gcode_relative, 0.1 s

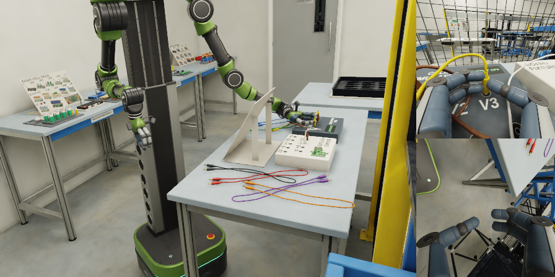R 257 -221 962, 55 0 -84, 84 0 55, 18, tips 0 -19 130, 12 17 131, -12 17 131. L 485 612 941, 95 30 -10, 29 -95 -7, 2, tips 0 10 126, 12 -10 130, -12 -9 130. Base. Camera 1527 -695 1505, -79 50 -36, 55 83 -7

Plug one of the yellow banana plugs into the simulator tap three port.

T1 G91 G1 X-0.4 Y-0.5 Z0.0 A0.0 B0.0 C0.0 S18.9
T2 G91 G1 X-0.3 Y-0.8 Z-0.2 A0.0 B0.0 C0.0 S0.0
